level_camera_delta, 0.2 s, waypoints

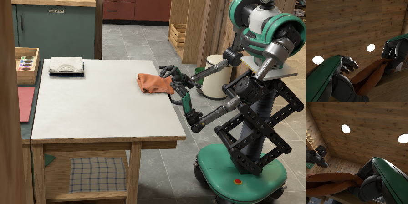R 133 833 1915, -72 12 -69, -14 -99 -3, 6, tips 15 30 125, 22 51 126, 3 51 126, -13 48 123, -28 88 110. L 163 863 1817, -90 -18 39, -21 98 -3, 72, tips 15 -3 124, 21 -90 125, 4 -90 125, -13 -91 121, -28 -92 108. Base. Camera 855, 4 46 89, 100 -9 0

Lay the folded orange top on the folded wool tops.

R500500500500500500494t504537484i497479490m502489494r500499499l500500500 L493499497500500500501t500500500i500500500m500500500r500500500l501500500 B500500500
